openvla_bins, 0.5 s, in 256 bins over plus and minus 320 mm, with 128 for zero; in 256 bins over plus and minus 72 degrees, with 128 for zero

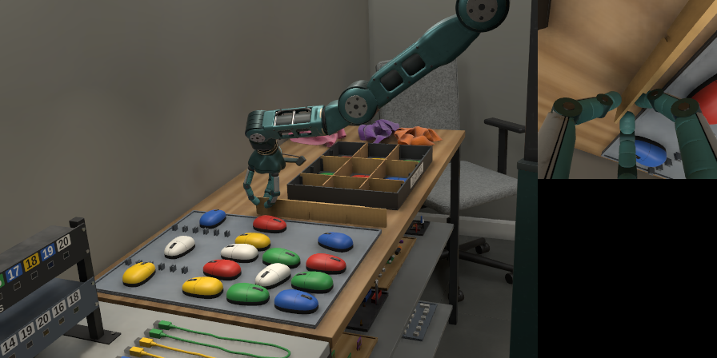R -15 57 1868, -9 91 39, -41 33 -85, 18, tips 0 -17 152, 15 9 152, -15 9 152. Base. Camera 701, -7 -94 -32

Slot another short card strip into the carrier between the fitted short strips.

128 127 129 128 128 128 5 128 131 128 126 127 128 130 126 128 128 128 128
